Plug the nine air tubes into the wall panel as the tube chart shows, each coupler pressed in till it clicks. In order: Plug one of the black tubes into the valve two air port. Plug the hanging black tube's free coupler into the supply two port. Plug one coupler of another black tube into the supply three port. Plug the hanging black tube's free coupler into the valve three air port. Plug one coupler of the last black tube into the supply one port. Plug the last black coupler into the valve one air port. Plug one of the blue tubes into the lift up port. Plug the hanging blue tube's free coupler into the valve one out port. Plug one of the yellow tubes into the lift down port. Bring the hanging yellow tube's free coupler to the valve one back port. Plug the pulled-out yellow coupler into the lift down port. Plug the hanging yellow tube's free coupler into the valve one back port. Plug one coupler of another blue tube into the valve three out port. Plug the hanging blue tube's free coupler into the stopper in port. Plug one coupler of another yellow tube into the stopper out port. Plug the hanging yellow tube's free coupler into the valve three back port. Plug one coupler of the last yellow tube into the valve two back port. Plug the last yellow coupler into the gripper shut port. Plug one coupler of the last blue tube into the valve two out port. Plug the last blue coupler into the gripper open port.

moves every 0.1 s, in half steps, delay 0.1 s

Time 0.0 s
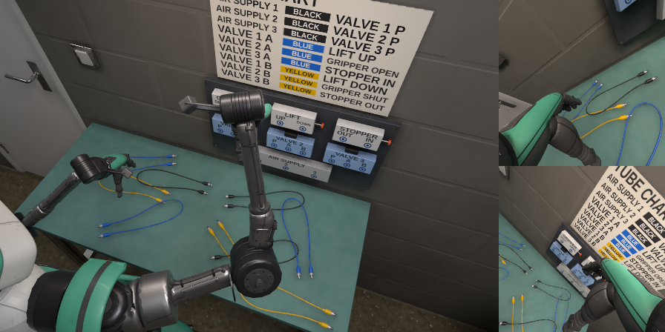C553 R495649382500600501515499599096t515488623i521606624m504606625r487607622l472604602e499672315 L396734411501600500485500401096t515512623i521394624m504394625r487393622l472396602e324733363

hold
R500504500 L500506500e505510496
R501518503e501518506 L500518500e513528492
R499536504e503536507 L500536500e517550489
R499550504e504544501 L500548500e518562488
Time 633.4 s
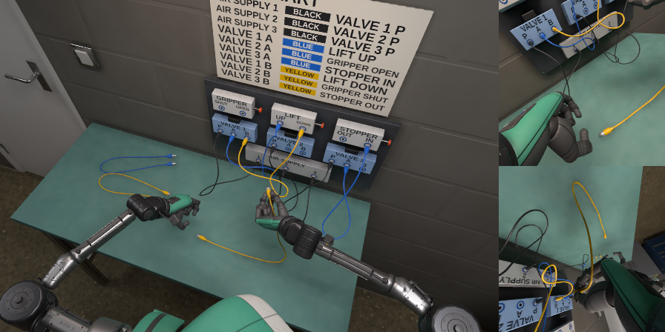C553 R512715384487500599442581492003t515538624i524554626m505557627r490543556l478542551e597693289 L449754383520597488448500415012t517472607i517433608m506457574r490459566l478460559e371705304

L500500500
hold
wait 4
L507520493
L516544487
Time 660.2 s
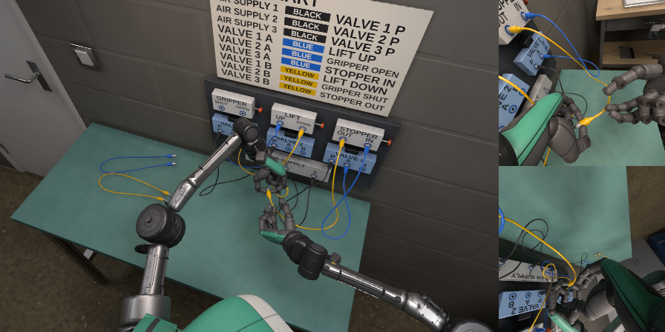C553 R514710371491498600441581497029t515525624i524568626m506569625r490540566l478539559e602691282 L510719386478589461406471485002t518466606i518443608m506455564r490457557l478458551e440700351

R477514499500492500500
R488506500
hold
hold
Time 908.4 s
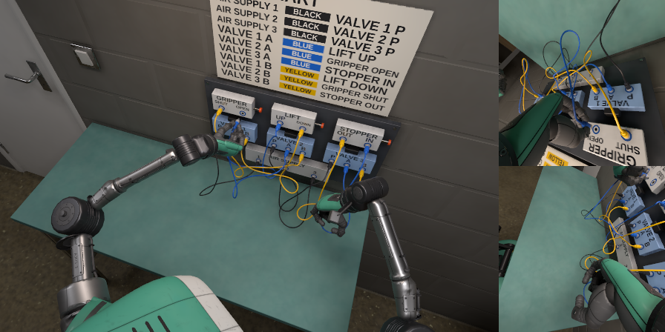C553 R551720359512595471437529572013t517528607i517567607m507544574r490540566l479539559e579702284 L486691427535501594445419521004t516463624i524443626m506446625r490457556l478458551e387698356

L510500518m500508497
L505498508i498508497
L503498507
L503498507
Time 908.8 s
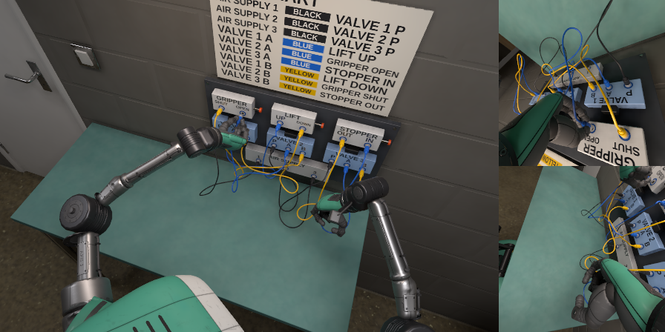C553 R552720359512595471437529572013t517528607i517567607m507544574r490540566l479539559e579702284 L489691433535502594446419522003t517463624i524443626m507446626r490457556l478458551e392698358

L503500507
L500500507
L499500509
L500500507
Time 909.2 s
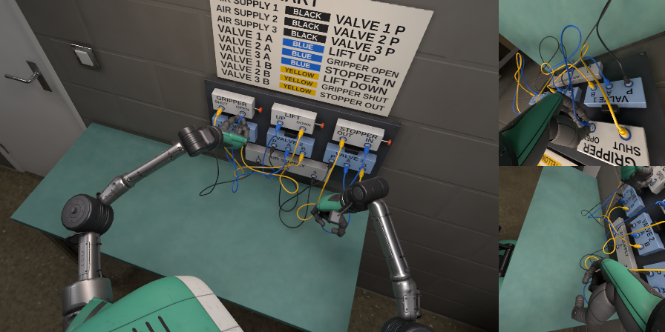C553 R552720358512595471437529572013t517528607i517567607m507544574r490540566l479539559e579702284 L489691433535502594446419522003t517462624i524443626m507447626r490457556l478458551e393698358

hold
hold
hold
L498500506
hold
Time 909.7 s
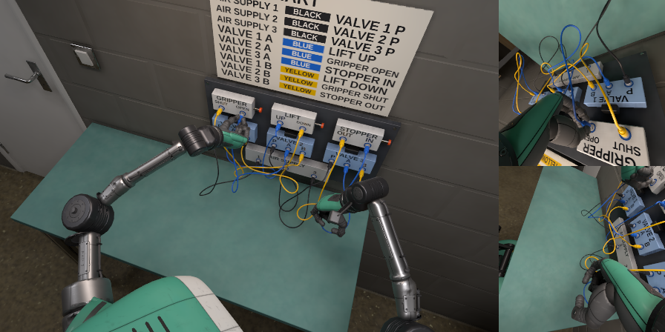C553 R552720358512595471437529572013t517528607i517567607m507544574r490540566l479539559e579702284 L489691433535502594446419522002t517462624i524443626m507447626r490457556l478458551e393698358

hold
hold
L497500508
L496500507
hold
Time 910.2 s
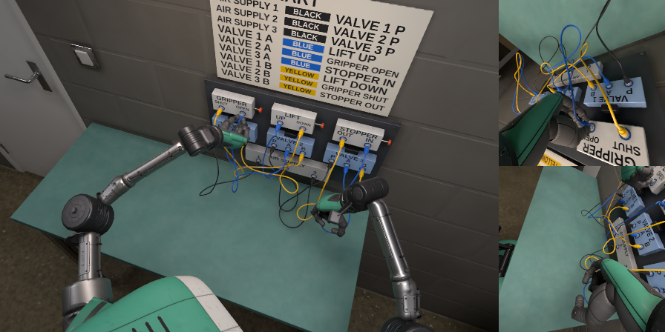C553 R552720358512595471437529572013t517528607i517567607m507544574r490540566l479539559e579702284 L489691434535502594446419522002t517462624i524443626m507447626r490457556l478458551e393698358

L500500507
L498500506
hold
hold
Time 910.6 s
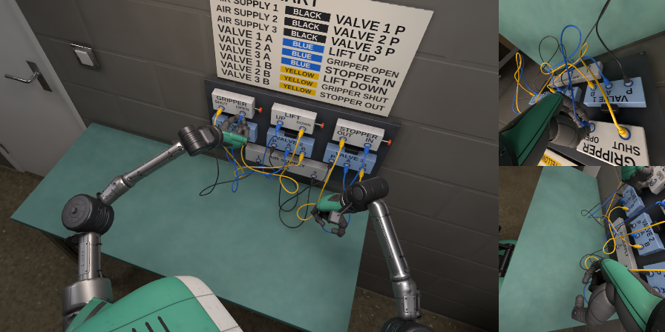C553 R552720358512595471437529572013t517528607i517567607m507544574r490540566l479539559e579702284 L489691434535502594446419522002t517462624i524442626m507447626r490457556l478458551e393698358

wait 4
L498500503t499488496i498508498m499506497r500500501
L497500501t498494498i499504498m500500498r500502503l501501503
L497500498t498502500i499499499m500495499r500501505l501503505
L496500495503500499500t498505500i499497499m500493500r500502505l500502504
L495498490504500498500m500493501
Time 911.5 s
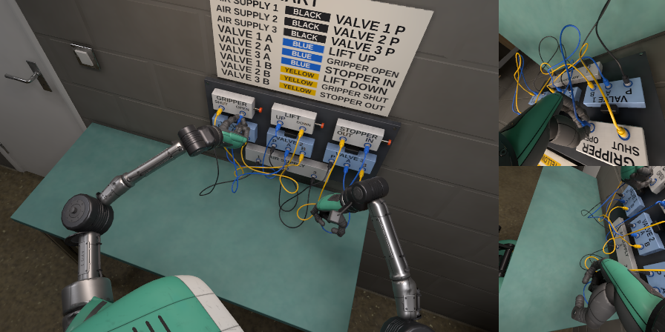C553 R552720359512595471437529572013t517528607i517567607m507544574r490540566l479539559e579702284 L489691434535502594446419522003t517463624i524442626m506446625r490458558l479459553e393698358

L493498486m500495501r500500502l500500502
L495498490m500499500r500500502
L498500496r500500502
Lr500500502l500500502
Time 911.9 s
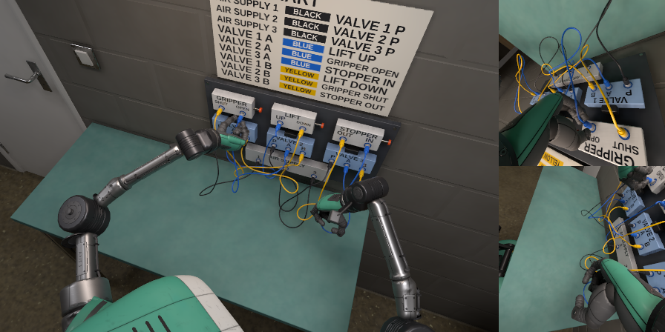C553 R552720359512595471437529572013t517528607i517567607m507544574r490540566l479539559e579702284 L488691432535500594445419521013t515467624i523439625m506438626r490459562l478461557e391698357

Lr500500502
Lr500500502
Lt500498500i500502500m500503500l501500501
Lt500496500i500504500m500505500
Lm500505500
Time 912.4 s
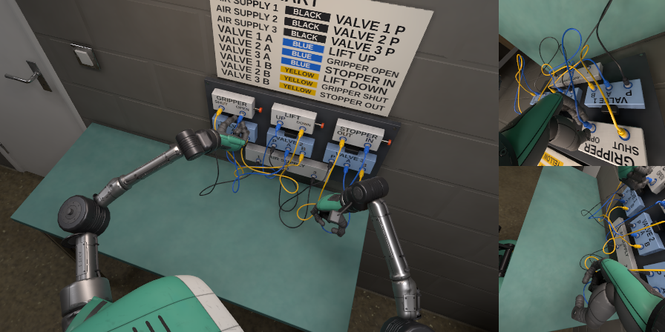C553 R552720359512595471437529572013t517528607i517567607m507544574r490540566l479539559e579702284 L488691432535500594445419521012t515467624i523439625m506440625r490459566l478461559e391698357

Lt500496500i500504500m500505500
Lt500497500i500505500m500505500
Lt500497500i500499500m500505500
Lt500496500m500505500
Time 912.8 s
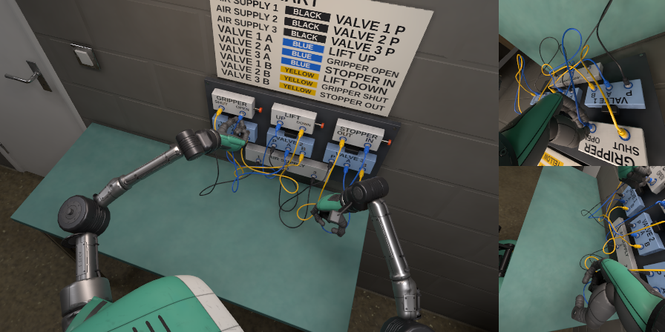C553 R552720359512595471437529572013t517528607i517567607m507544574r490540566l479539559e579702284 L488691432535501594445419521003t515463624i524443625m506445625r490459566l479461559e391698357

Lt500501500m500506500
Lt500499499i500502500m500501499
Lt500494498i499505499m500502498r500500499l500500499
Lt500491498i499506499m500502498r500500497l500500497
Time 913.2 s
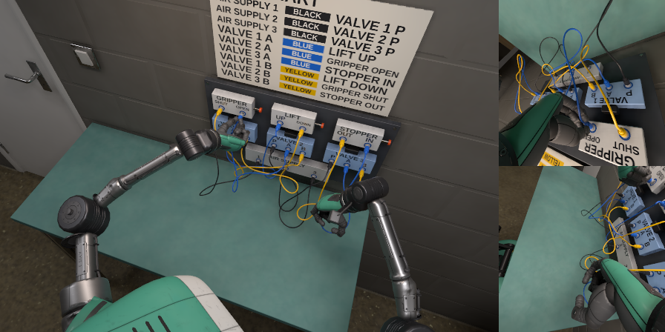C553 R552720359512595471437529572013t517528607i517567607m507544574r490540566l479539559e579702284 L488691431535500594445419521000t516462624i524442625m506451626r490459566l479461559e390698357

L501498503t500491497i499506498
L501498506t500495499i500504499m500501499r500500497l501500497
L501500506502500501500t500495498m499502499r500500497
L501500506t500493498i499505499l500500498
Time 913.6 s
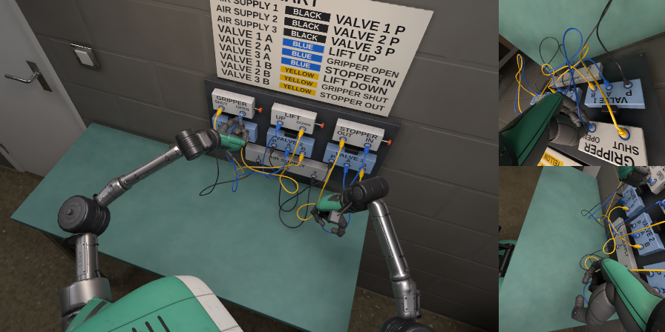C553 R551720359512595471437529572013t517528607i517567607m507544574r490540566l479539559e579702284 L488691432535501594445419521000t515460624i524443626m507451625r490459563l479461556e391698357

Lt501492497i499506498m499503498r500500497l500500498
Lt501491497m500504498l500500498
Lt501490496i498507497r500499497l500499498
Lt501489496m500504498
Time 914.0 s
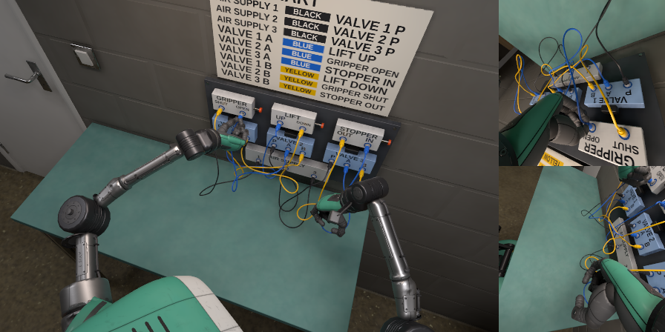C553 R551720359512595471437529572013t517528607i517567607m507544574r490540566l479539559e579702284 L488691432535500594445419521000t515459624i524444626m506452624r491460559l479461553e391698357

Lr499499498l500499498
L501498506t501489496r499499498l500499499
L502498508l500499499
L504498512
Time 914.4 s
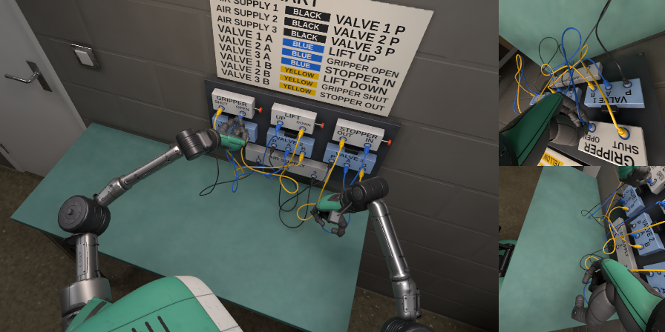C553 R551720359512595471437529572013t517528607i517567607m507544574r490540566l479539559e579702284 L488691432535500594445419521000t515459624i524444625m506452624r490458557l478459551e391698357

L506500516
L505500518
L506502520
hold
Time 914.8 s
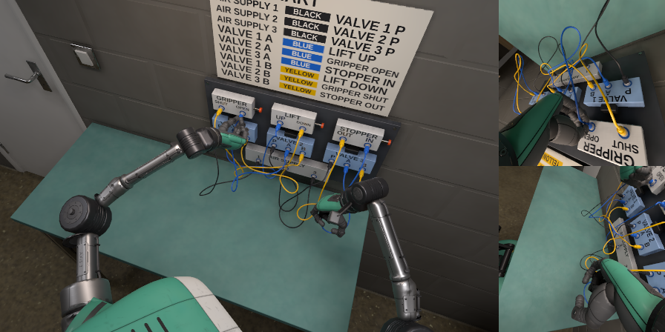C553 R551720358512595471437529572013t517528607i517567607m507544574r490540566l479539559e579702284 L488690433535500594445419521000t515459624i524444625m506452624r490458556l478459551e392698358

hold
hold
L500500507
L498500503
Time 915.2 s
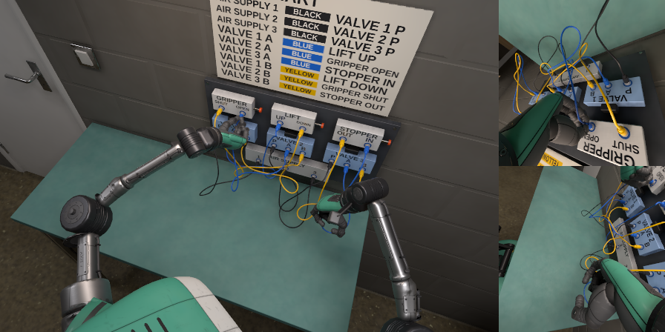C553 R551720358512595471437529572013t517528607i517567607m507544574r490540566l479539559e579702284 L489691433535500594445419521000t515459624i524444625m506452624r490458556l478459551e392698358

L498500499
L498500496
hold
Lt501493498i499505499m500502499r500499499
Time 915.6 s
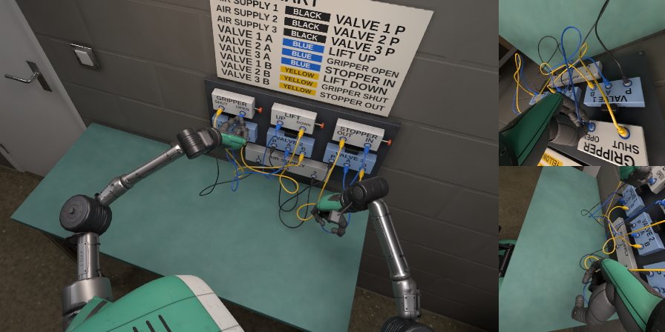C553 R552720359512595471437529572013t517528607i517567607m507544574r490540566l479539559e579702284 L489691433535500594445419520000t515459624i524444626m506452624r490458556l478459551e392698358

Lt501494499r500499500
Lt501496499i500504499m500501500l500500501
Lt501494498i499505498m500502499r500500501
Lr500500501
Lt500493498m500503499
Lt501491497i499506498
Lt501492497i499505498
Lt500497498i499501499m500497500r500501501l501501501
Lt500508500i500493500m500488501r500502504l501503503
Lt499515500i500489500m500484501r500502507l501502506
L498498499t499515501i501488500m500486501r500501506l500501506
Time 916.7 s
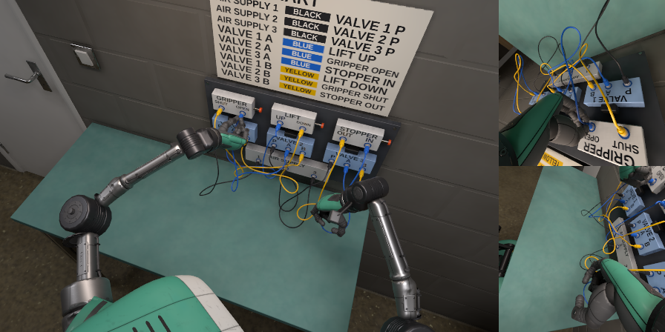C553 R552720359512595471437529572013t517528607i517567607m507544574r490540566l479539559e579702284 L488691433535500594445419520000t516460623i524442625m506450624r490459559l478460553e391698357

Li500493500m500484501r500500504
Lm500492500r500500502
Lm500496500
Lm500501500r500500501
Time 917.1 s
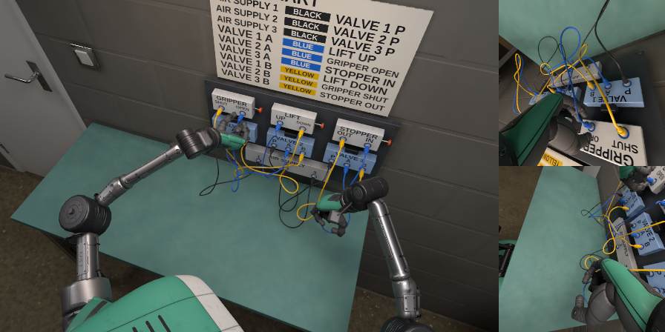C553 R552720359512595471437529572013t517528607i517567607m507544574r490540566l479539559e579702284 L488691433535500594445419520029t515475624i524431625m506430625r490460565l478461559e391698357

L499500497
L498500492
L493500478e483492494
L486498462e469496489
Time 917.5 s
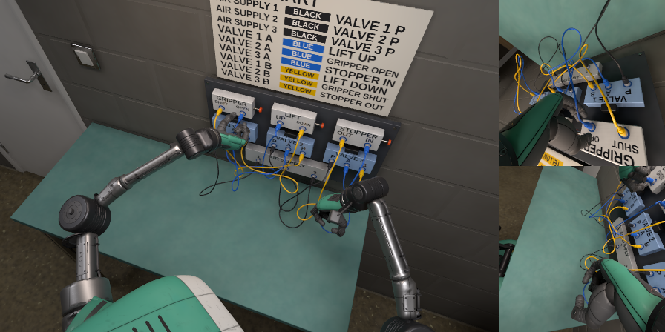C553 R552720359512595471437529572013t517528607i517567607m507544574r490540566l479539559e579702284 L488691432535500594445419520029t515475624i524431625m506431625r490460566l478461559e391698357

L479494444e461500487
L475496431e458502484
L475490421e457496482
L476490415e460496481
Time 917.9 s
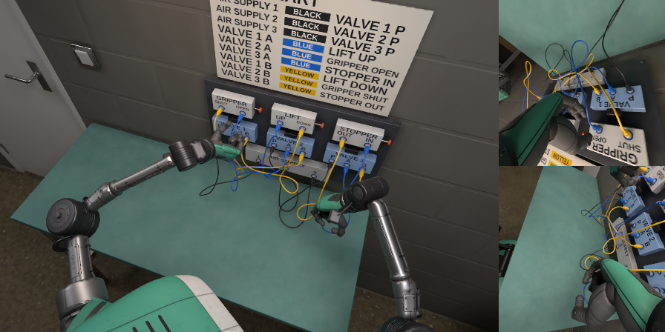C553 R552720359511595471437529572013t517528607i517567607m507544574r490540566l479539559e579702284 L484690421535500594445419520029t515475624i524431625m506431625r490460566l478461559e383698355

L479490415e466496483
L483492420e470492483
L488496435498500499500
L492498454
